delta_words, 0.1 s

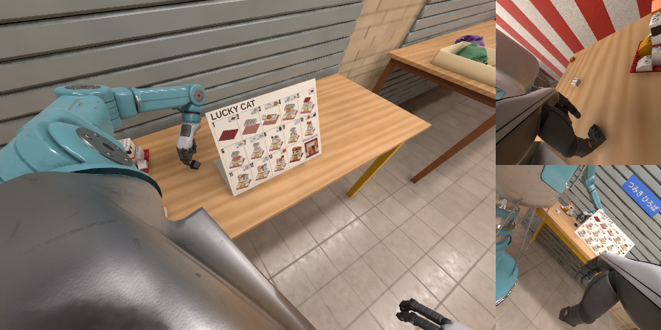R 354 506 -46, -10 98 14, -57 -17 81, 60, tips 15 10 125, 21 84 126, 4 85 125. L -217 522 448, 0 100 0, 20 0 98, 30, tips 15 -16 124, 15 -77 125, 7 -44 74. Base. Head 45 52. Camera 586, 0 79 62, 100 0 0

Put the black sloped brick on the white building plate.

R right 0t500500500i500500500m500500500 L right 2 down 16 away 3t500501500i500500500m500500500 B500500500
